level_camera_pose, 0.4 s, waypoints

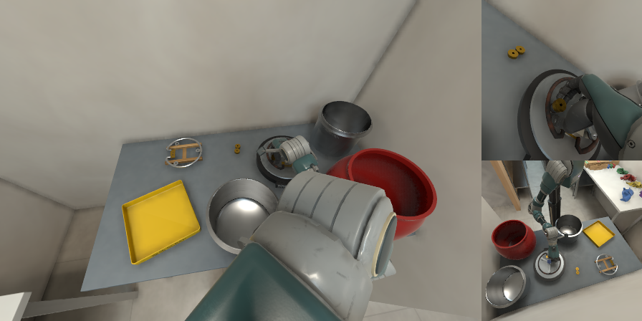R 148 636 441, 0 100 0, -4 0 100, 29, tips 15 26 125, 24 72 125, 6 69 126, -10 40 66, -21 39 60. Base. Head -48 56. Camera 733, 0 83 56, 100 0 0
R537659360500600500496500600029t500500500i500500500m500500500r500500500l500500500 B500500500 E500500

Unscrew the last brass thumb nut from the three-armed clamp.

R537659360501600500498500600017t501511497i500495499m500494498r500500498l500500498
